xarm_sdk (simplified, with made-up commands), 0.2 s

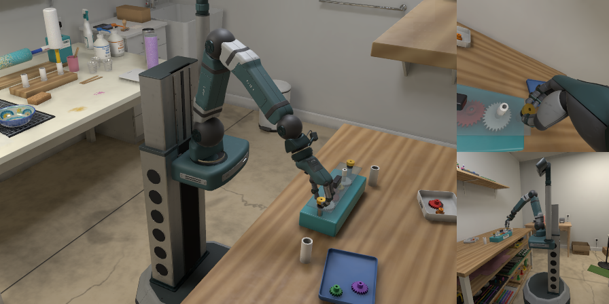R 539 -141 118, 9 11 -99, 87 -49 2, 20, tips 14 29 124, 24 63 126, 7 64 126. Base. Camera 862 -1313 925, -42 77 -48, 88 48 0
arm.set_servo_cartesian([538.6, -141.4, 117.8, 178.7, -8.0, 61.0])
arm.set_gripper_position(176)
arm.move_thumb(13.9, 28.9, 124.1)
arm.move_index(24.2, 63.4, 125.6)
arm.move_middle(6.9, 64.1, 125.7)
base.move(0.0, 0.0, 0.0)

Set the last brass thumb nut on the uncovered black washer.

arm.set_servo_cartesian([538.1, -141.6, 116.2, 179.5, -17.3, 49.0])
arm.set_gripper_position(46)
arm.move_thumb(16.3, 42.3, 120.4)
arm.move_index(22.8, 56.1, 123.5)
arm.move_middle(6.5, 57.2, 123.3)
